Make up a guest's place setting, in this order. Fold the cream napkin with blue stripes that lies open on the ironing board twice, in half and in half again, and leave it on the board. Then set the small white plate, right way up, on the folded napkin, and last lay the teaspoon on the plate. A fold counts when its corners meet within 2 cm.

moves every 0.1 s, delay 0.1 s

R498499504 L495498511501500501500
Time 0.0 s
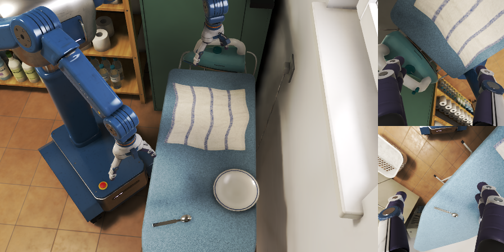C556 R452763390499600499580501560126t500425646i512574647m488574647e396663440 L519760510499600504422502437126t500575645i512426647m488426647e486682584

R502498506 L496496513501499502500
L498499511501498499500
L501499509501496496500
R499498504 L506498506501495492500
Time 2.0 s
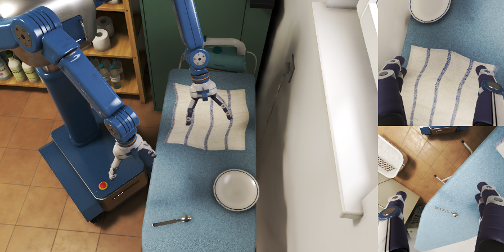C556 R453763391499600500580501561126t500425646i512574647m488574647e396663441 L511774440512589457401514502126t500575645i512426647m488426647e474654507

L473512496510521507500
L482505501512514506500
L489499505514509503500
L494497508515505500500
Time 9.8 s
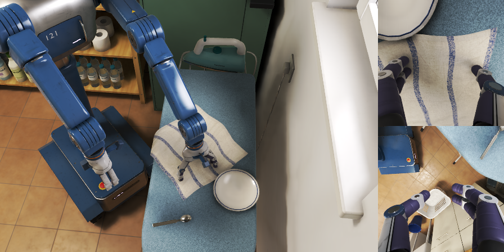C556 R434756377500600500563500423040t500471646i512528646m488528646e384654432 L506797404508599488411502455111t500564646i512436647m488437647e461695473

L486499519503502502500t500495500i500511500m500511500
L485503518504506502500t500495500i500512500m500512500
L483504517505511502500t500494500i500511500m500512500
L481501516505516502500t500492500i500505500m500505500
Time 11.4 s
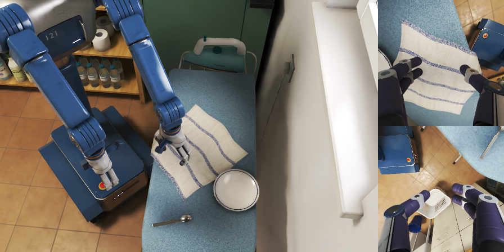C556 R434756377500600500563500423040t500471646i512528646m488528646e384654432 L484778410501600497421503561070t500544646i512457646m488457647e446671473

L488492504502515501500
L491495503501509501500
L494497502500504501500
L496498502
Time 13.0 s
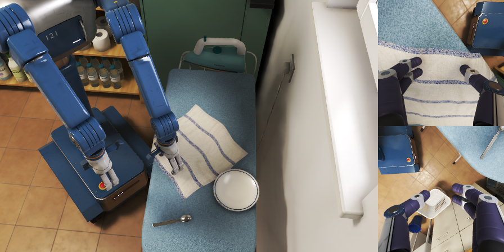C556 R434756377500600500563500423040t500471646i512528646m488528646e384654432 L480796411500600500436500577070t500544646i512457646m488457647e448684469

L497505502
L497502502
hold
hold
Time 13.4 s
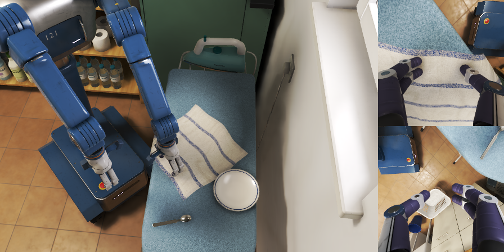C556 R434756377500600500563500423040t500471646i512528646m488528646e384654432 L480798411501600499436501577070t500544645i512457646m488457646e448685469

hold
Lt500491500i500508500m500508500
L496501502t500488500i500512500m500512500
Lt500488500i500512500m500512500
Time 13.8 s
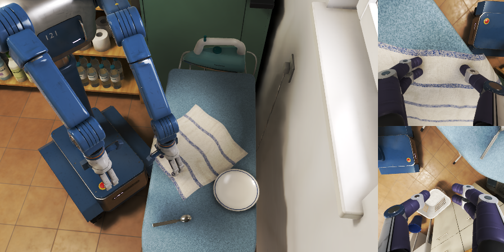C556 R434756377500600500563500423040t500471646i512528646m488528646e384654432 L480798411501600499436501577066t500543645i512460646m488459646e448685469

Lt500488500i500512500m500512500
Lt500488500i500512500m500512500
Lt500491500i500512500m500512500
Lt500502500i500512500m500512500
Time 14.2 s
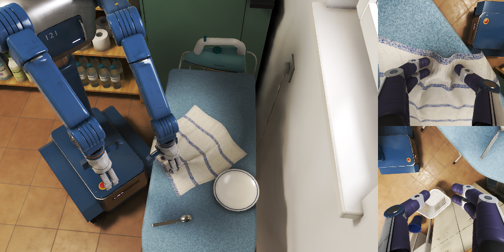C556 R434756377500600500563500423040t500471646i512528646m488528646e384654432 L480798411500600500436500577039t500532646i512476647m488475647e448685469

Lt500498499i500504500m500505500
Lt500492498i500502499m500502499
Lt500486497i500503498m500504498
Lt500485497i500505498m500506498
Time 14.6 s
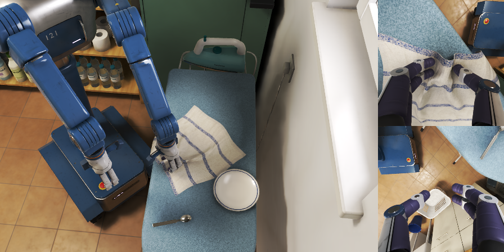C556 R434756377500600500563500423040t500471646i512528646m488528646e384654432 L480798411501600499436501577032t500529645i512481646m488480646e448685469

hold
Lt500493499i500505499m500506499
Lt500495499i500505499m500506499
hold
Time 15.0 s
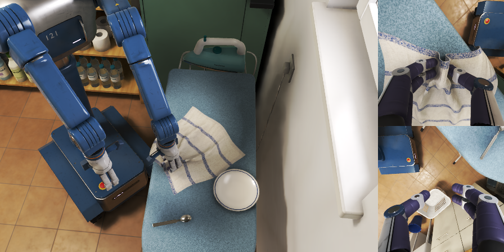C556 R434756377500600500563500423040t500471646i512528646m488528646e384654432 L480798411501600499436501577012t500515642i512487644m488486644e448685469

Lt500497500i500504500m500505500
Lt500497500i500503500m500504500
L497497502t500499500i500501500m500501500
L497494502t500510502i500489502m500490502
L497490502t500525504i500474503m500474503
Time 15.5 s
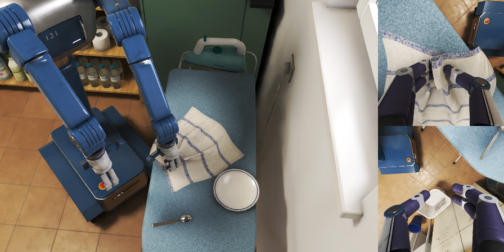C556 R434756377500600500563500423040t500471646i512528646m488528646e384654432 L480798411501600499436501577006t500513642i512491644m488490644e448684469

L496486502t500530503i500470502m500470502
R499499503500499499500 L497485502i500475501m500476501
R501500505501500498500 L499488503i500486500
R505502508501500497500 L502488505
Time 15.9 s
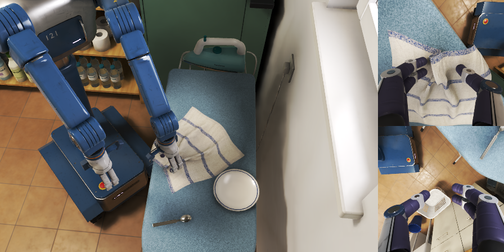C556 R434756377500600500564500423040t500471646i512528646m488528646e384654432 L480794411501600499436501577060t500540646i512463647m488463647e447681469

R508505511502500495500 L505485508
R511506514503500493500 L511481512
R515508517504500491500 L517479517
R518510520505501489500 L523479523
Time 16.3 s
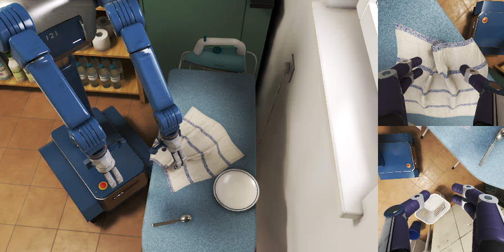C556 R439759381509600504563497422040t500471646i512528646m488528646e385654433 L485787414500600499436501577069t500544645i512457647m488458647e450674473

R520512522506501488500 L529482527
R521512522506501487500 L533486528
R521512523506501487500 L535488530
R521512523506501487500 L536489531
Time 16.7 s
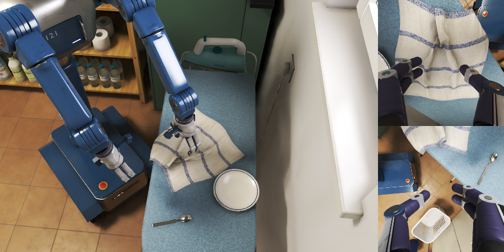C556 R447764388524597510561494421040t500471646i512528646m488528646e387656433 L496780424500600499436501577069t500544645i512457647m488457647e457669479

R520512524506501487500 L537489531
R520512524506500487500 L537489532501500499500
R519512523505500488500 L536488532
R517510520505501489500 L535488531
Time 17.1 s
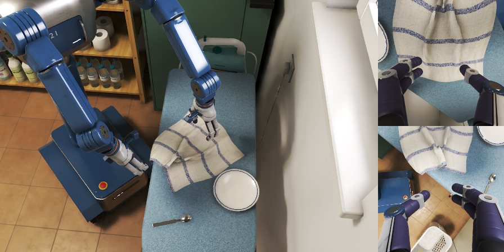C556 R458770398542589518558489420040t500471646i512528646m488528646e392661434 L515775438500600499437501577069t500544645i512457647m488457647e471665492

R513508517505501491500 L529491526
R510506514504500493500 L522493521
R506504511502500495500 L514494515
R503501508501500496500 L508495510
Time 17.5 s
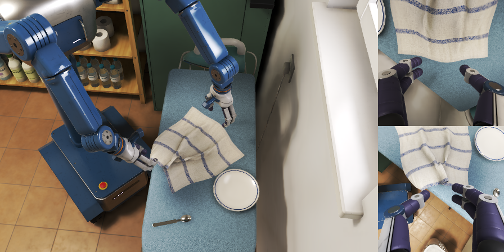C556 R464774403552583522556487418040t500471646i512528646m488528646e394664434 L526772447500600499437501577069t500544645i512457647m488457647e476665499

L503497506
hold
hold
hold
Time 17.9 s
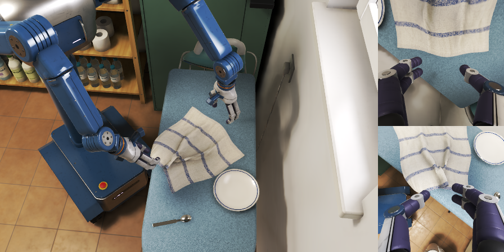C556 R465774405554581523556486418040t500471646i512528646m488528646e394665434 L529771449500600499437501577069t500544645i512457647m488457647e478665501

hold
L499499503
R498498505
hold
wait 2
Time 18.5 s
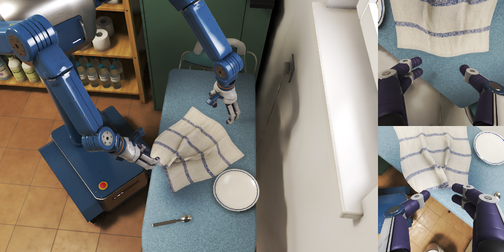C556 R465774405554581523556486418040t500471646i512528646m488528646e394665435 L529772449500600499437501577069t500544645i512457647m488457647e478665500

R501502505t500498500i500502500m500502500 L498503502
R503506506 L497508501
R506512507 L495514499
R510516507 L493520498
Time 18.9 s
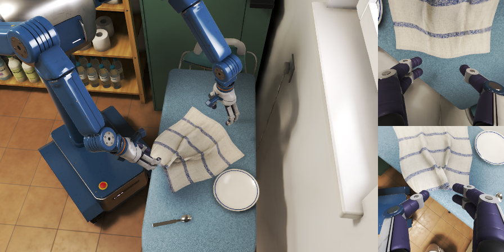C556 R466776405554581523556486418043t500469646i512529646m488529646e395666434 L528774449500600499437501577069t500544645i512457647m488457647e478666500

R513522509500500500500 L491527496
R515524510500500501500 L491531496
R514524510 L491529496
R513522510 L492526498
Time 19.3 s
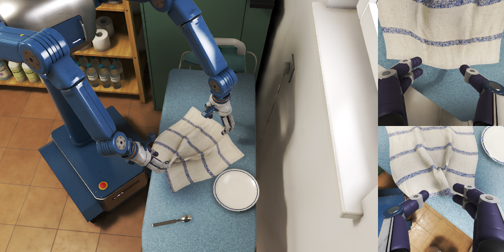C556 R474788408553582523556487418044t500469646i512529646m488529646e400678433 L525788446500600500437500577069t500544645i512457647m488457647e478675493

R510518509 L494522500
R507513508 L496517500
R504509508 L498512501
R502506507 L498508503
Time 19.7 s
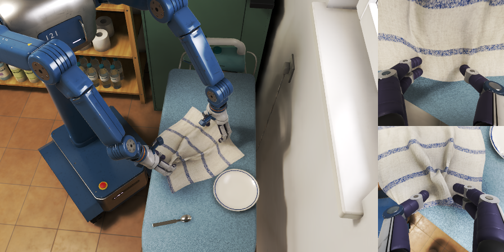C556 R478795409553582523556487418044t500469646i512530646m488529646e402684433 L523796445500600500437500577069t500544645i512457647m488457647e478680491

R501503506 L499504503
R499501506 L499502503
Lm500499500
hold
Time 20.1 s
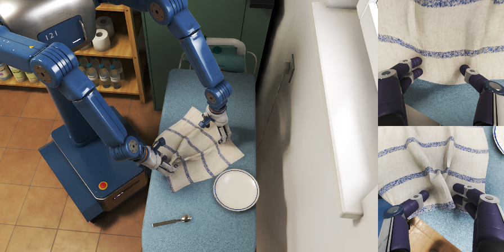C556 R479797410553582523556487418044t500469646i512530646m488529646e402687433 L523798445501600499437501577069t500544645i512458647m488457647e478682491

hold
Li500499500
Rt500505500i500495500m500495500
hold
Rt500505500
Rt500505500i500495500m500495500
Rt500505500i500496500m500496500 Lt500501500m500499500
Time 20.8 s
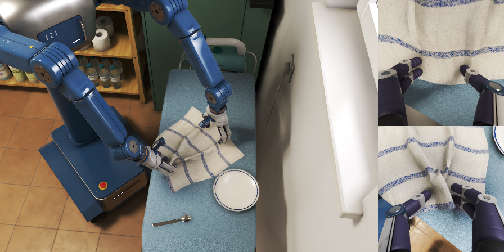C556 R479797410553582523556487418035t500473646i512525646m488525646e402687433 L523798445501600499437501577070t500544645i512457647m488457647e478682491

Rt500505500i500496500m500496500
Rt500505500i500496500m500496500
Rt500505500i500496500m500496500 Li500498500
Rt500505500i500496500m500496500 Lm500498500
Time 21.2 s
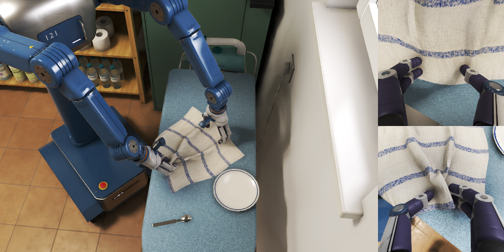C556 R479797410553582523556487418024t500480646i512520646m488520646e402687433 L523798445501600499437501577070t500544645i512458647m488457647e478682491

Rt500505500i500496500m500496500
Rt500505500i500496500m500496500 L499501503
Rt500505500i500496500m500496500
Rt500505500i500496500m500496500
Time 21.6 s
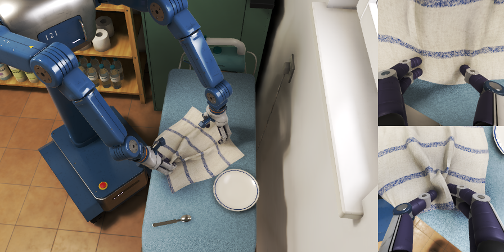C556 R479797410553582523556487418013t500486646i512516646m488516646e402687433 L523798445501600499437501577070t500544645i512457646m488457647e478682491

Rt500505500i500496500m500496500 Lt500501501
Rt500505500i500496500m500496500
Rt500505500i500501500m500501500
Rt500505500
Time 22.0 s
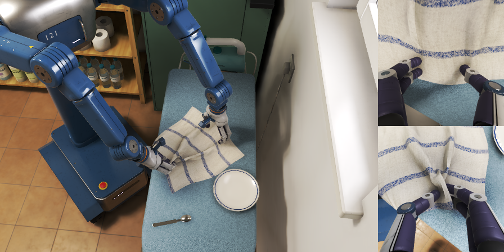C556 R479797410553582523556487418004t500491646i512512646m488512646e402687433 L523798445500600499437501577071t500544646i512457647m488457647e478683490

Rt500505500i500502500m500502500 Lt500501500
Rt500505500
Rt500503498i500497499m500497499
Rt500506496i500493498m500493498
